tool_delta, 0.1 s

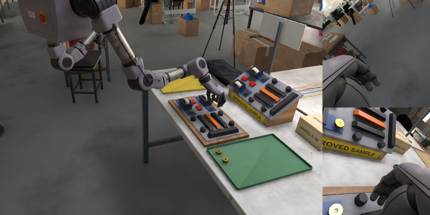R 289 682 1221, 0 100 1, 95 0 -32, 28, tips 13 26 124, 22 68 126, 5 69 125, -11 40 62, -27 38 56. L -365 556 1681, 0 100 0, -5 0 -100, 60, tips 15 -9 124, 24 -84 125, 5 -84 125, -11 -40 66, -27 -38 60. Base. Camera 773, 1 50 86, 100 -2 0

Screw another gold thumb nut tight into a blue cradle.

R454516491500499510506t501496500i500503500m500503500r500500502l500499502 L500500500500500500499t500500500i500500500m500500500r500500499l500500500 B500500500
